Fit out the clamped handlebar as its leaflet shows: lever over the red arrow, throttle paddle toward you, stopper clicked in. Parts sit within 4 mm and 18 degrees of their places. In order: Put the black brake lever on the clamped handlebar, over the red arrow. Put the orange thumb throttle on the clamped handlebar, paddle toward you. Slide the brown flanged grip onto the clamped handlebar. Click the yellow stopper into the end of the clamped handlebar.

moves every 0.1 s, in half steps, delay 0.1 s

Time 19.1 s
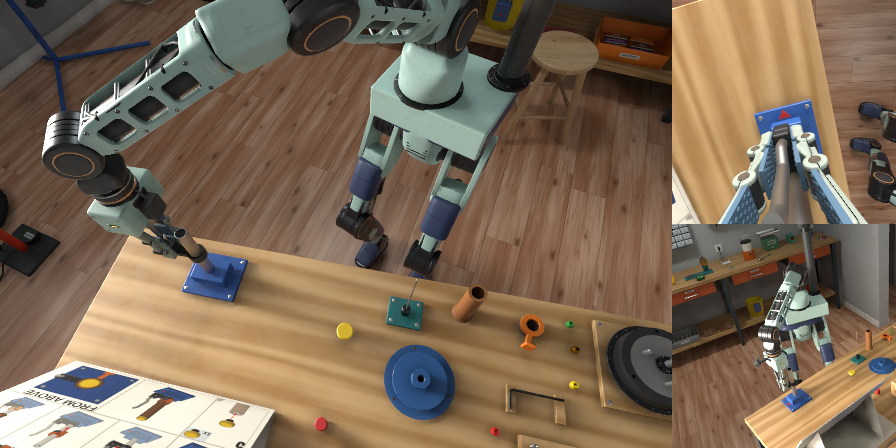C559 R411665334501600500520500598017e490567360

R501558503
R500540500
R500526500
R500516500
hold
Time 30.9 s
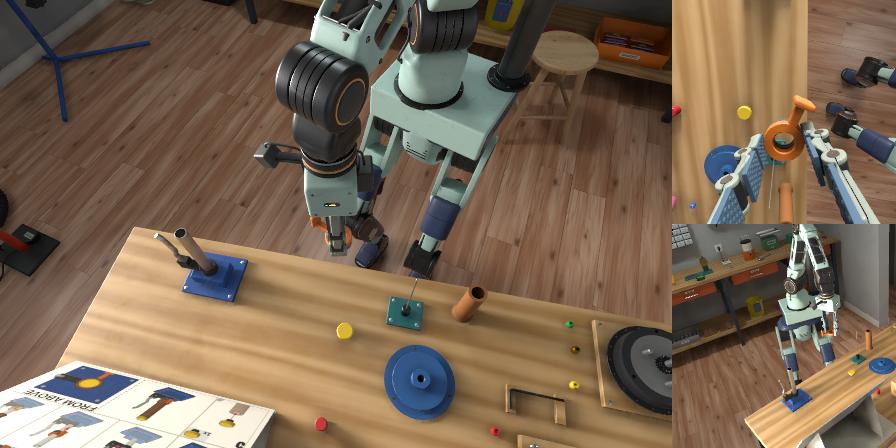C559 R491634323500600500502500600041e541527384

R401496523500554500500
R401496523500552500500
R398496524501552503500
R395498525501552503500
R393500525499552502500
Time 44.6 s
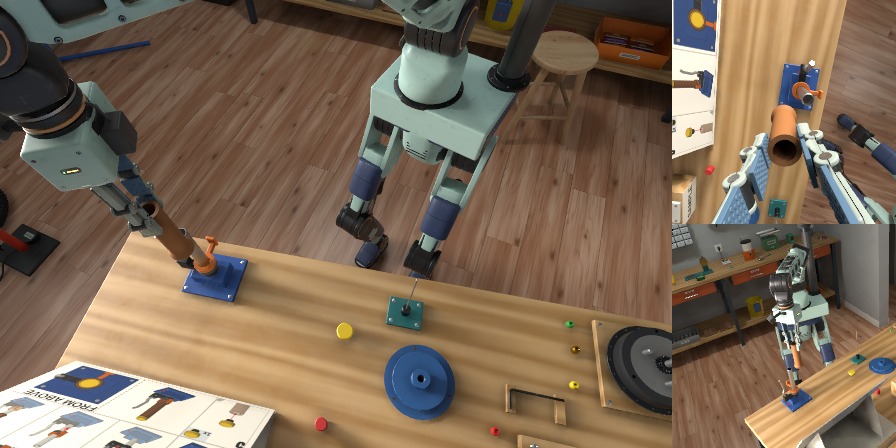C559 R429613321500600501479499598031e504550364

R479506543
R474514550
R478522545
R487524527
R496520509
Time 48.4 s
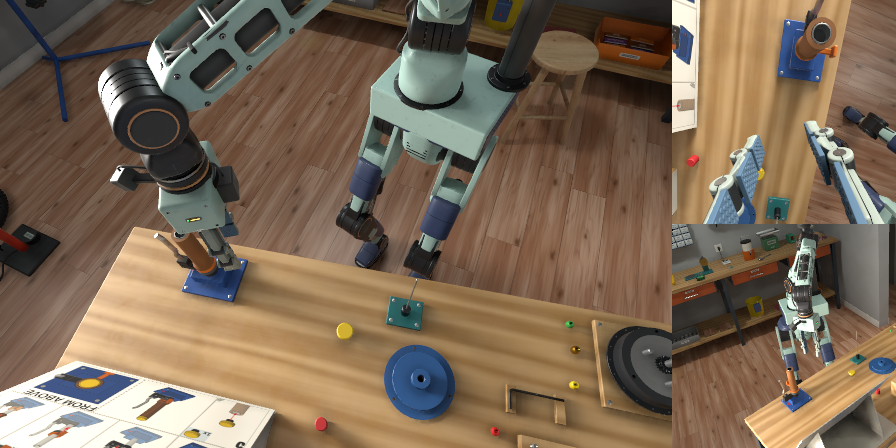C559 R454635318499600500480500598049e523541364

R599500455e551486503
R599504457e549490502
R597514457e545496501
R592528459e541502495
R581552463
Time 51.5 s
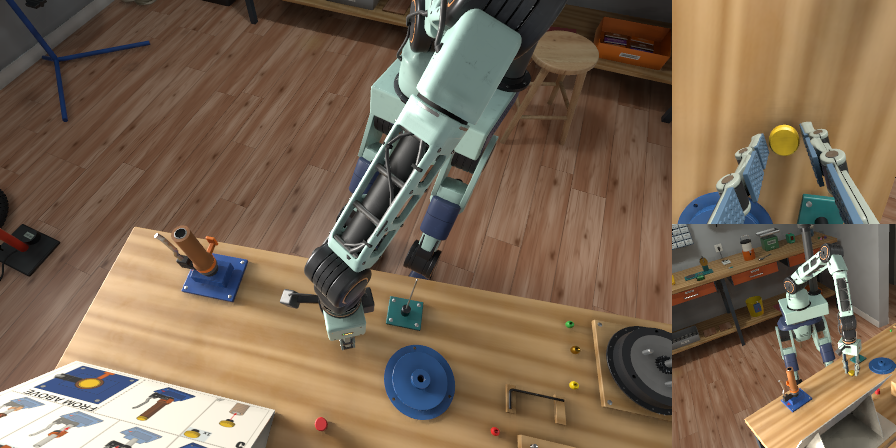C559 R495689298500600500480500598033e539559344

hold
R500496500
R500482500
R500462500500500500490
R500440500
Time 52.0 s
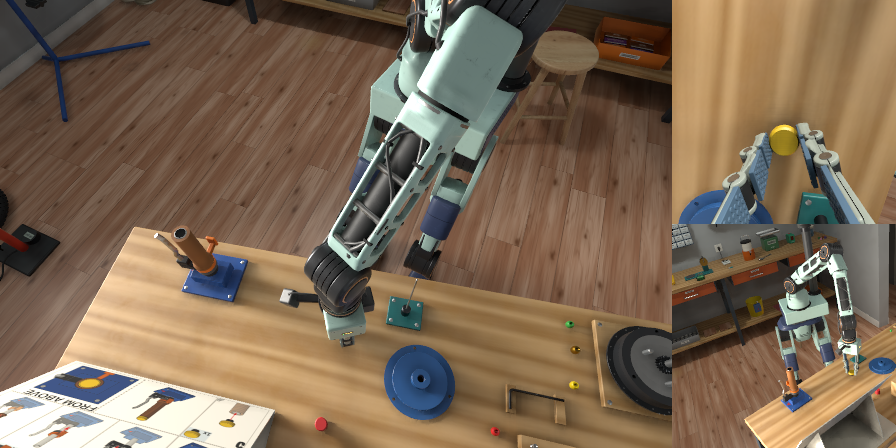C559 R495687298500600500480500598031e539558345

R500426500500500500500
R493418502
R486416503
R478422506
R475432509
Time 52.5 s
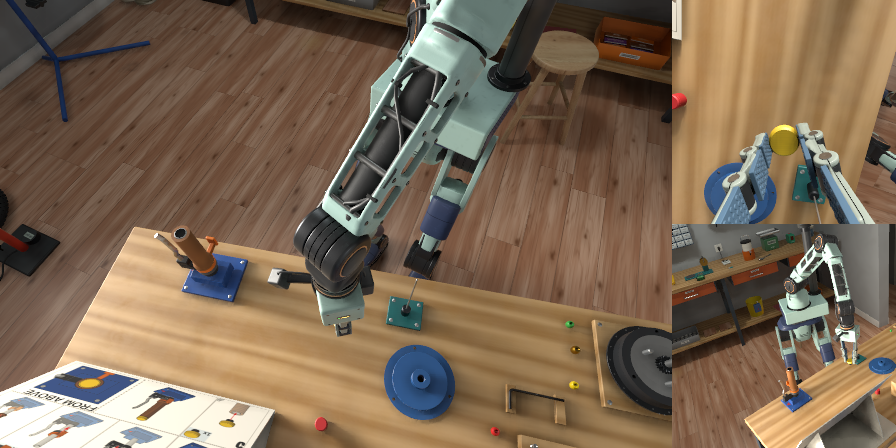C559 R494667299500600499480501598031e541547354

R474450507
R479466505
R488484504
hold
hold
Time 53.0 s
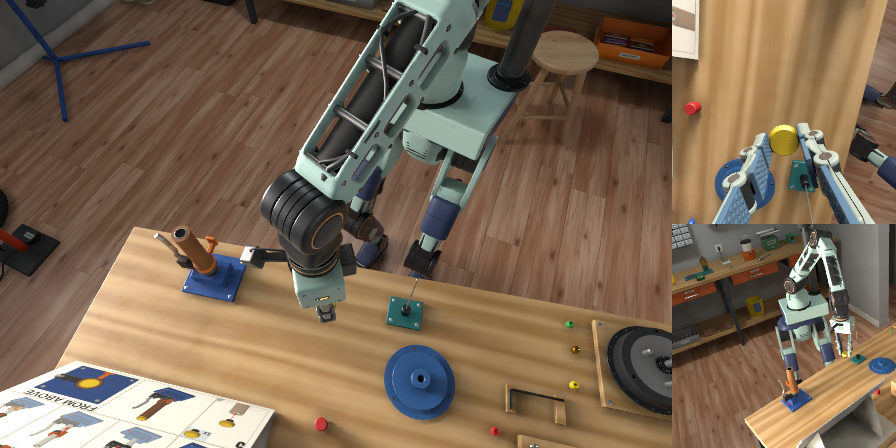C559 R488655301500600500480500598031e540543358

hold
R483490506e498502499
R461478512
R441468518
R426460524
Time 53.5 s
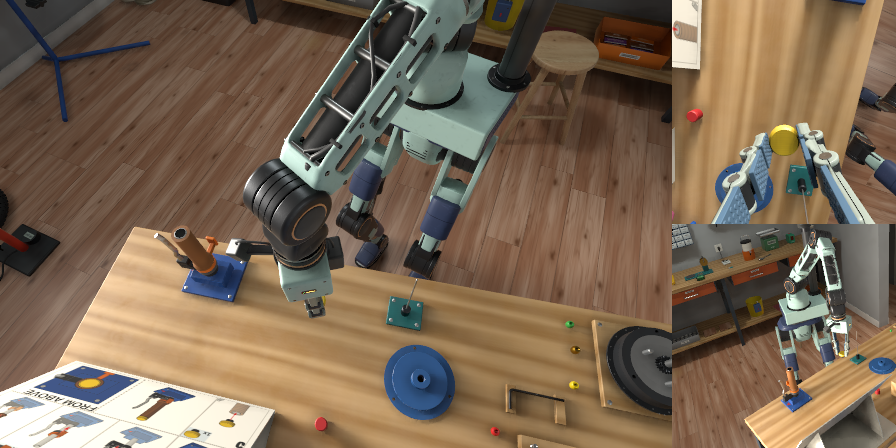C559 R482651302500600500480500598031e539543358

R418454528
R416454527
R416456527500500500500
R414460528
R411466529
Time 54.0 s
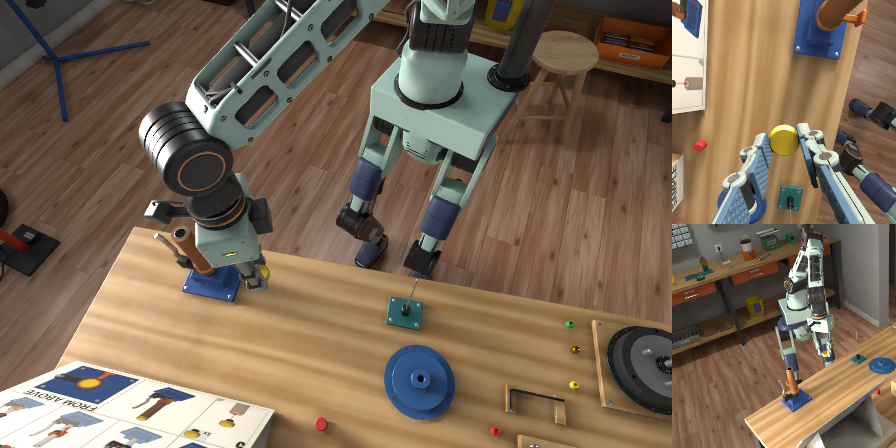C559 R460639310500600500480500598031e527542361

R408472530
R408480530
R407486530e441530496
R408492530e441534496
R415498529
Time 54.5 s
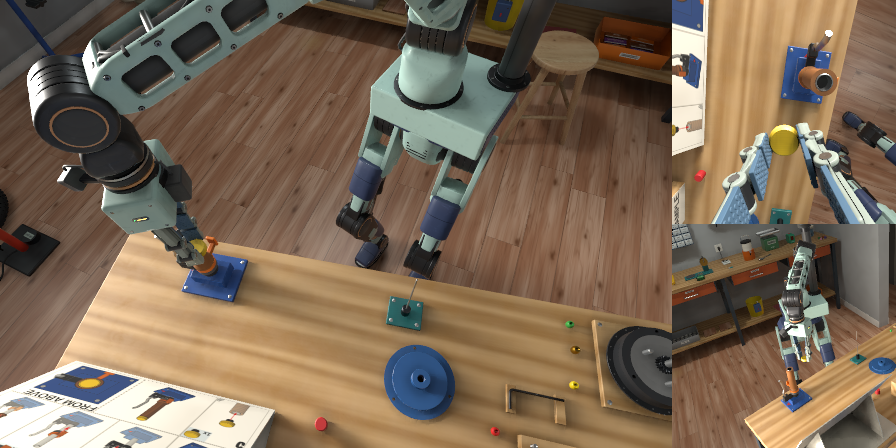C559 R434632319500600500480500598031e512548361

R434500521
R454502514
R477500508
hold
hold
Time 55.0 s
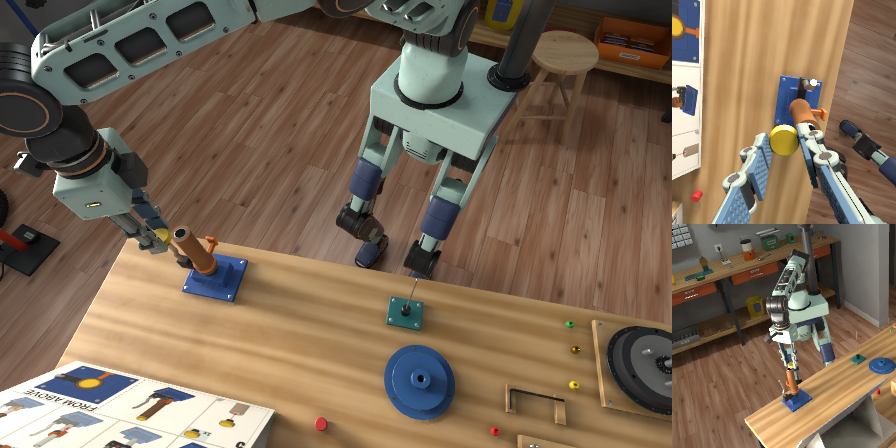C559 R421633323500600500480500598031e500555362

hold
R505504519
R511510539
R512518539
R508526529
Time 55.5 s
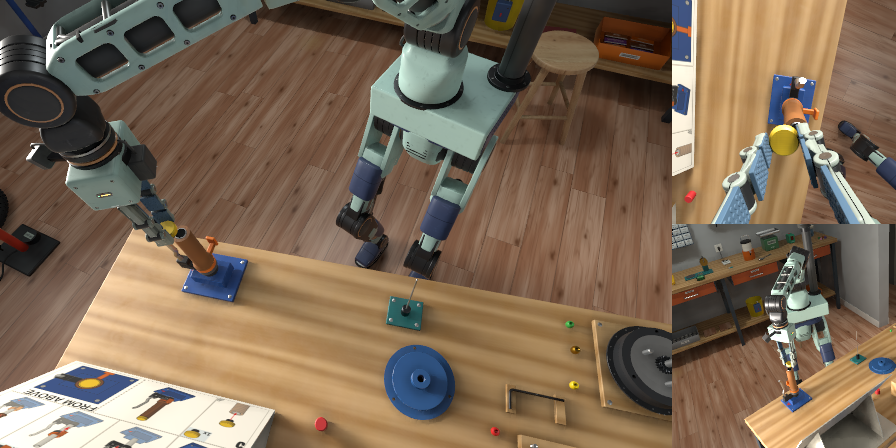C559 R423634329500600500480500598031e502552363

R503526514
R500518504
R500514500
R500514500
R500514500
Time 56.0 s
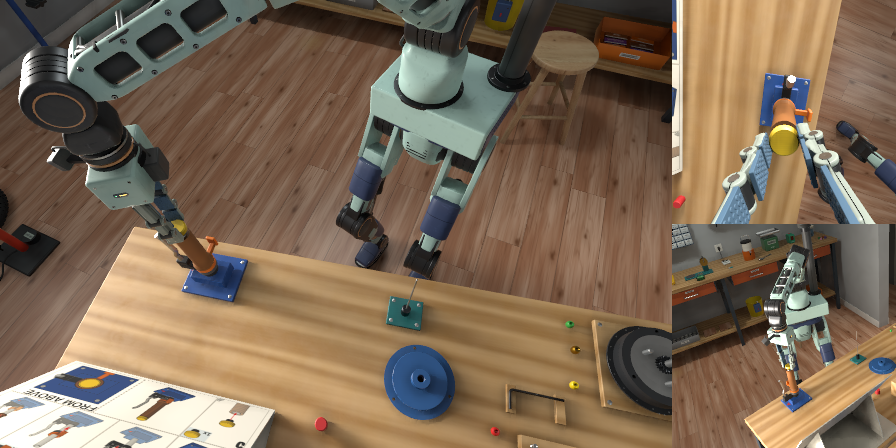C559 R424640331500600500480500598031e503551364

R500514500
R500514500
R500512500
R500510500
hold
hold
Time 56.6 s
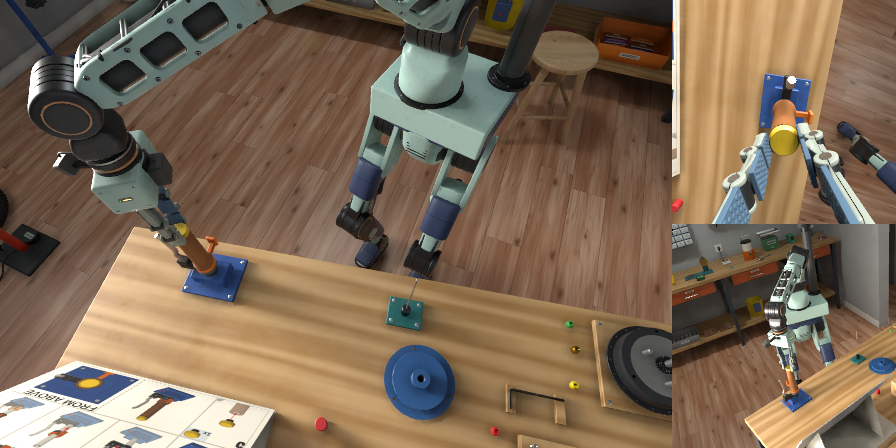C559 R423642331500600500480500598031e503552363

R500502500
R500496500
R500494500
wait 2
R500494500500500500517
hold
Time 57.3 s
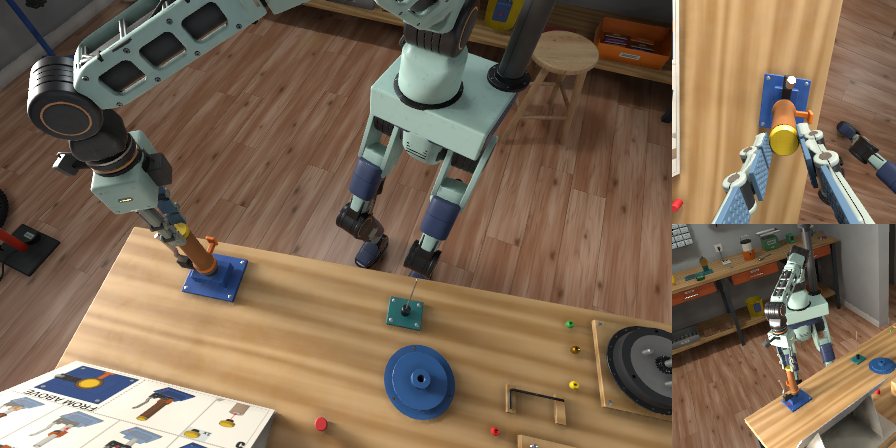C559 R423642331500600500480500598031e503552363

hold
hold
hold
hold
R502490501
R500472500
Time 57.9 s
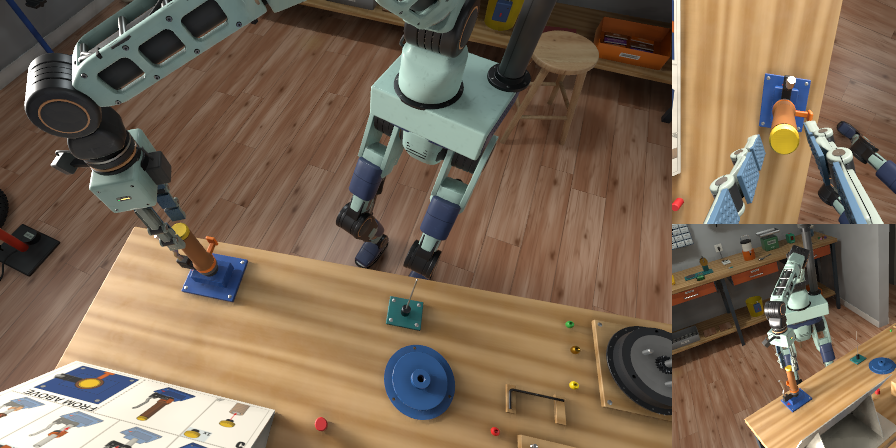C559 R423641331500600500480500598048e503551364

R502448505500500500506
R504430517
R507424531500500500514e517470522
R509428542e519468527
R510440540500500500510e515470527
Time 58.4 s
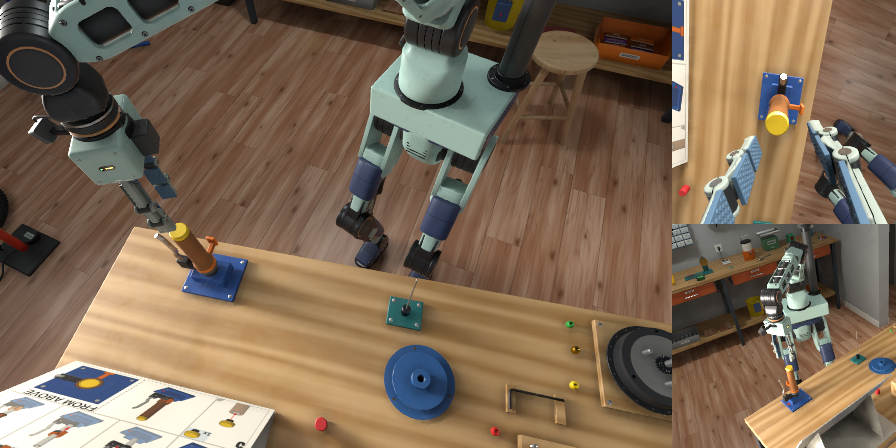C559 R424627335499600500480500598060e506546368

R506456533e511480522
R503474519e504490510
hold
hold
hold
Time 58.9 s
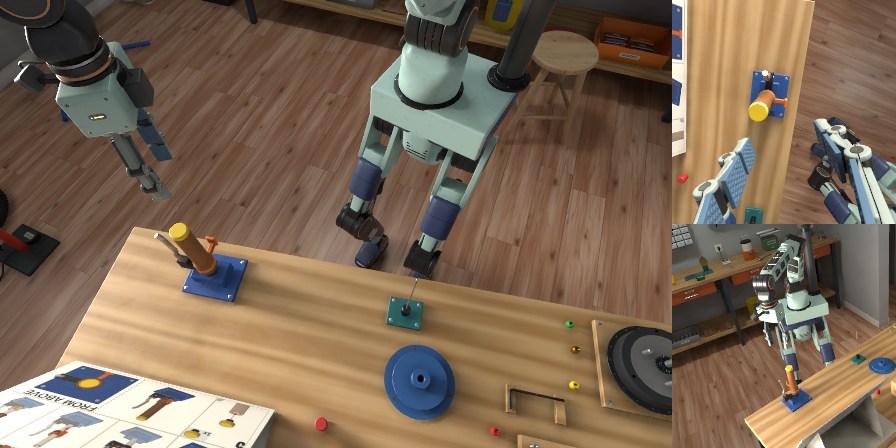C559 R426616342499600500480500598070e509541373

hold
hold
hold
hold
hold
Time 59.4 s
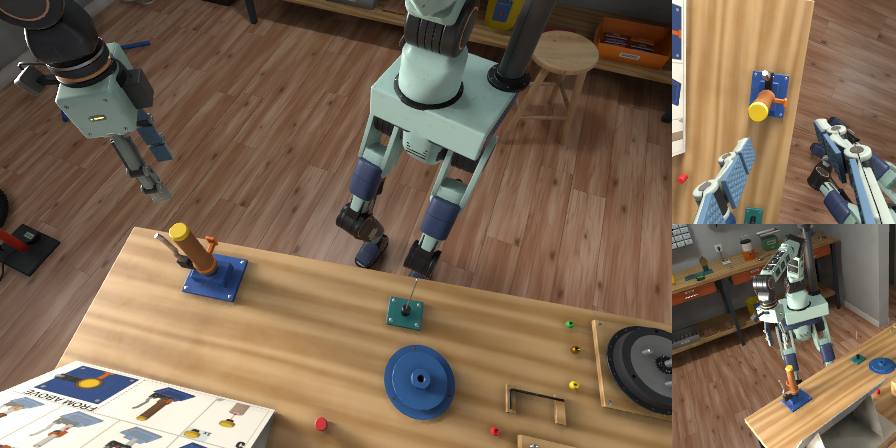C559 R426617342500600500480500598070e509541372

hold
hold
hold
hold
hold
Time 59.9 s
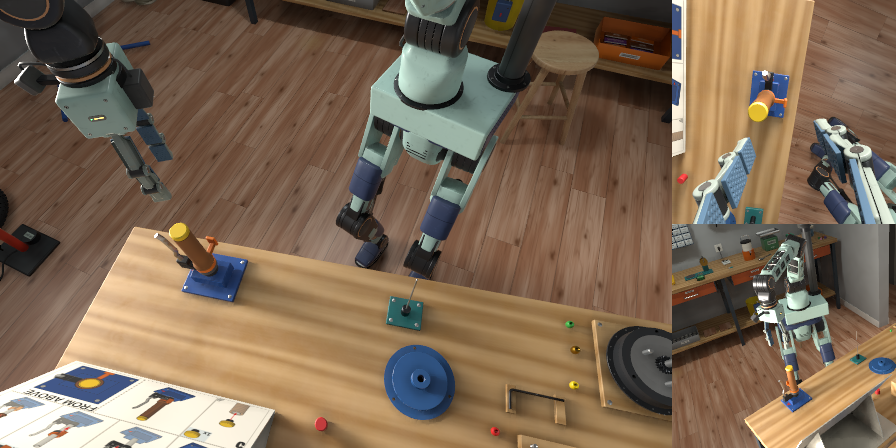C559 R426617342500600500480500598070e509541372

done
